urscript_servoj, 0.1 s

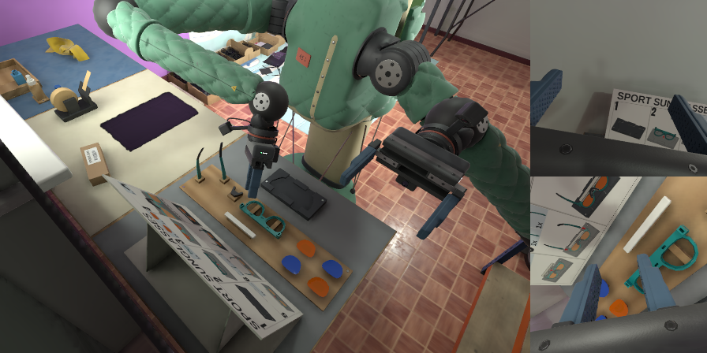R joints 100 14 -94 119 66 -77 -34, 612 215 144, 46 25 -85, -48 -74 -48, 38. L joints 6 68 27 139 42 -62 -138, 625 496 394, 100 2 -9, 2 -100 0, 110. Torso joints 464. Camera 922 553 719, -48 -45 -75, -73 69 5
servoj([1.7423, 0.2357, -1.6391, 2.0719, 1.1470, -1.3487, -0.5847]) # right
rq_move(167) # right
servoj([0.1015, 1.1947, 0.4756, 2.4189, 0.7316, -1.0865, -2.4087]) # left
rq_move(0) # left
set_torso([0.464])

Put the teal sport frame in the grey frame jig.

servoj([1.7923, 0.1596, -1.7225, 2.0580, 1.1532, -1.3776, -0.8352]) # right
